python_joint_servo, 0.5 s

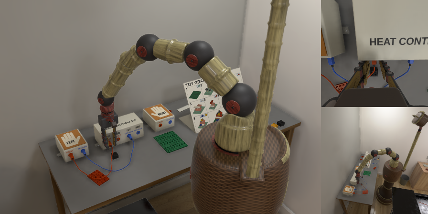R joints 24 52 31 62 0 34 25, 649 -274 54, 0 0 -100, -76 -65 0, 33. Torso joints 400. Base. Camera 137 1182 1207, 14 -84 -52, -99 -16 0
arm.servo_j([0.417, 0.907, 0.545, 1.089, -0.001, 0.596, 0.443])
arm.gripper.move(0.033)
torso.move(0.400)
base.move(0.000, 0.000, 0.000)

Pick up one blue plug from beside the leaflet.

arm.servo_j([0.404, 0.772, 0.586, 1.207, -0.001, 0.572, 0.410])
